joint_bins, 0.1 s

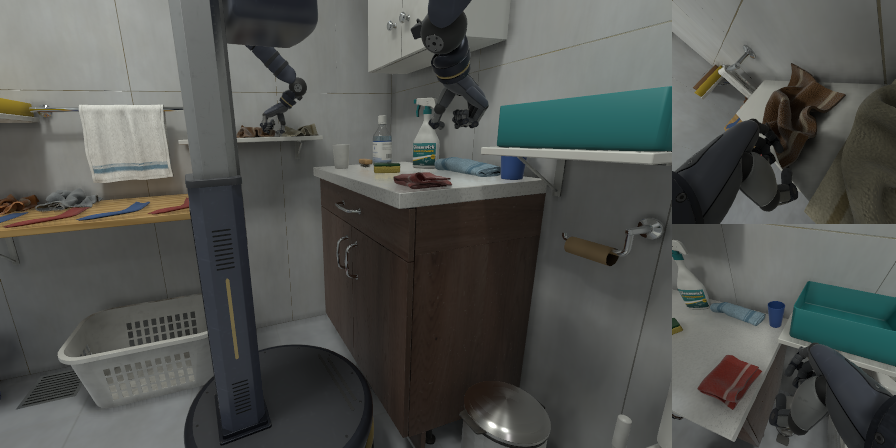R joints 49 80 -102 128 -13 -28 124, 366 -227 1002, 4 50 -87, 100 -8 0, 16, tips 17 25 107, 17 68 108, 7 44 74, -10 40 66, -22 39 59. L joints 30 96 -76 99 70 -85 162, 185 634 1008, -9 5 -99, 85 -51 -11, 14, tips 17 -27 107, 17 -67 108, 6 -44 74, -10 -40 66, -21 -39 60. Torso joints 900. Base. Camera -162 -812 1000, 38 89 -26, 91 -41 -3

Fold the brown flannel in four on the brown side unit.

128 128 128 128 128 128 128 44 128 128 128 128 128 128 128 128 128 128 128 128 128 128 128 128 127 128 127 128 128 128 36 128 128 128 128 128 128 128 128 128 128 128 128 128 128 128 128 128 128 128
